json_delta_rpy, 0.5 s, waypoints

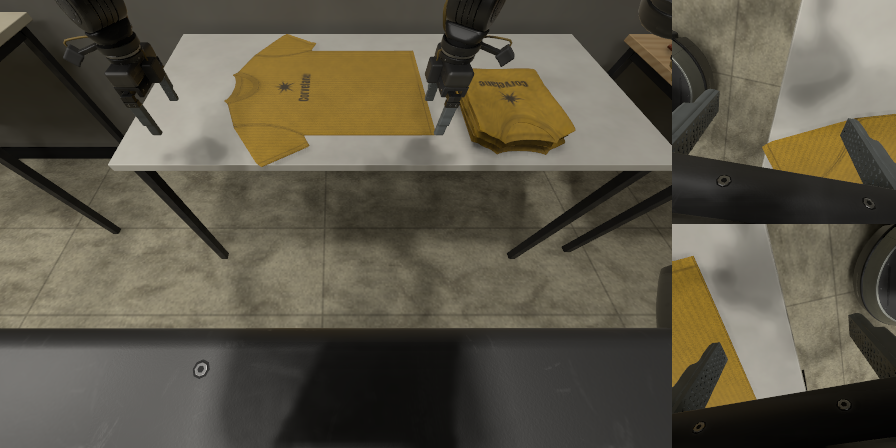R 639 -228 182, 0 0 -100, -100 0 0, 110. L 640 396 181, 0 0 -100, 100 0 0, 110. Base. Head 0 60. Camera 117 0 572, 50 0 -87, 0 -100 0

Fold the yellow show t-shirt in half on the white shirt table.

{"right": {"position": {"x": -0.2, "y": -0.7, "z": 0.4}}, "left": {"position": {"x": 0.2, "y": -0.8, "z": 0.3}, "rotation": {"roll": 0.0, "pitch": 0.0, "yaw": -0.1}}, "base": {"forward": 54.2, "left": -1.7, "turn_left": -3.5}}
